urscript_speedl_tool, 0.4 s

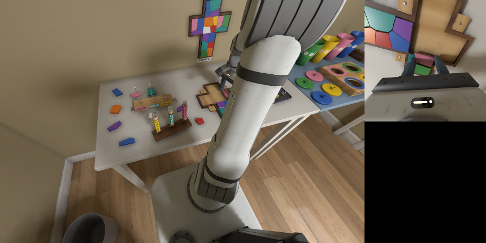R 220 497 531, 0 100 0, -60 0 80, 49. Camera 527, 0 82 57, 100 0 0

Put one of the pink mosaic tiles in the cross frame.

speedl(in_tool([-0.016, -0.007, 0.003, 0.00, 0.00, -0.02]), a=5)
rq_move(155)
